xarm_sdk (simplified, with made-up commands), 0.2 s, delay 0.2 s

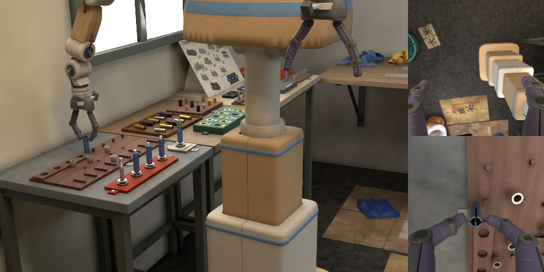R 43 -661 59, 0 0 -100, -8 100 0, 28, tips 0 -23 145, 0 22 146. L 294 284 415, 0 0 -100, 0 -100 0, 126, tips 0 75 146, 0 -74 147. Base. Camera 1383 713 641, -79 -53 -30, -54 84 -3
right.set_servo_cartesian([43.1, -660.5, 58.9, 179.8, 0.0, -175.6])
right.set_gripper_position(189)
right.move_thumb(0.0, -22.5, 145.5)
right.move_index(0.0, 22.2, 146.2)
left.set_servo_cartesian([293.8, 284.2, 414.8, 180.0, 0.1, 0.0])
left.set_gripper_position(850)
left.move_thumb(0.0, 74.6, 146.0)
left.move_index(0.0, -74.0, 146.6)
base.move(0.0, 0.0, 0.0)

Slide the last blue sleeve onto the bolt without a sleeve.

right.set_servo_cartesian([42.8, -660.7, 41.8, 180.1, 0.0, -175.6])
right.move_thumb(0.0, -22.6, 145.5)
right.move_index(0.0, 22.3, 146.2)
left.set_servo_cartesian([293.7, 284.4, 414.8, 179.9, 0.0, 0.0])
